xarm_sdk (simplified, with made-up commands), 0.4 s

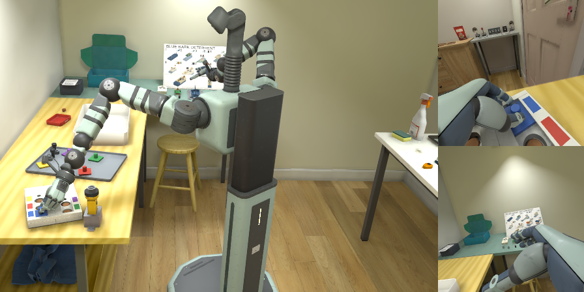R 521 -206 312, 80 42 -42, 54 -82 20, 81, tips 13 -10 103, 18 89 104, 3 90 105, -11 90 102. L 197 722 48, 25 58 -78, 92 -40 -1, 5, tips 13 -28 104, 13 -53 105, 6 -37 54, -8 -36 48. Base. Camera -1135 1197 911, 65 -63 -41, -67 -74 7
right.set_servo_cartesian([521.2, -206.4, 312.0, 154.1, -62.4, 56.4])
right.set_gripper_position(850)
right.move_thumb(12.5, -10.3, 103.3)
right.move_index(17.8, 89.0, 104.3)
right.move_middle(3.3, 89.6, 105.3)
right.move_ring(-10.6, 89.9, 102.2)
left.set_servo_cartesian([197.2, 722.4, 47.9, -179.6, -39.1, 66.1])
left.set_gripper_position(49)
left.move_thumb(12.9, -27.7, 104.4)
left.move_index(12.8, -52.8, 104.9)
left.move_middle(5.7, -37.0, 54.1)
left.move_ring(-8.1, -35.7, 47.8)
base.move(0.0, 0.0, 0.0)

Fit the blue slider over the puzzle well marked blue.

right.set_servo_cartesian([521.4, -206.5, 312.0, 154.1, -62.4, 56.4])
left.set_servo_cartesian([194.9, 723.0, 48.6, -179.4, -39.1, 66.0])
left.set_gripper_position(0)
left.move_thumb(13.9, -33.6, 103.4)
left.move_index(13.8, -47.8, 103.9)
left.move_middle(5.7, -37.1, 54.0)
left.move_ring(-8.1, -34.9, 48.5)
base.move(-0.1, 0.1, 0.0)
